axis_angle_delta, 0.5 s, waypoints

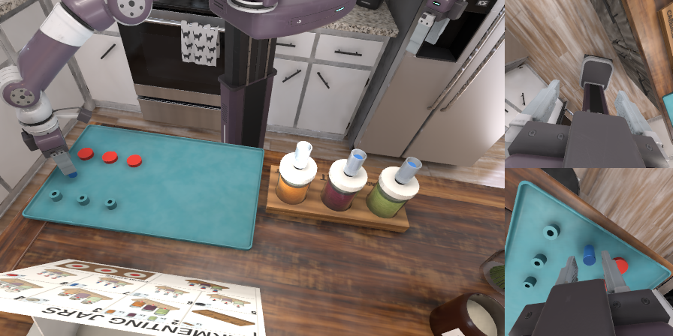R 18 -743 56, -1 -1 -100, -100 8 0, 42. L 384 151 300, 0 0 -100, 0 -100 0, 94. Base. Camera 664 -715 641, -46 45 -76, 63 77 8

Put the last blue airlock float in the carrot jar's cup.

right position: 0.0 0.0 -0.1; rotation: 0.99 0.11 -0.02 0.1; gripper: 1.1
base: 0.0 0.0 0.0
